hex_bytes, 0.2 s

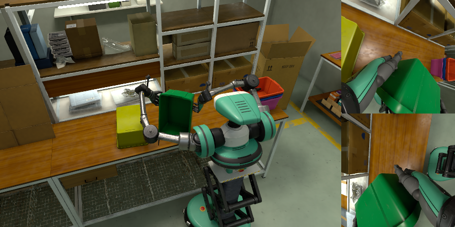R 107 1092 1382, -78 40 48, 56 79 25, 0, tips 64 96 80, 23 81 105, 5 83 110, -13 80 107, -32 68 91. L -62 1096 1433, 93 35 -7, 23 -74 -63, 0, tips 64 -95 80, 23 -80 105, 5 -83 110, -13 -79 106, -32 -69 91. Base. Camera 1401, -2 65 76, 100 3 0

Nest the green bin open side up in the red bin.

7BF8067C278887A950FFF80080080080080080080180380D7FC7ED7EA8008008008477E28477746E67B4FFF800800800800800800800800800800800800800800800800800800
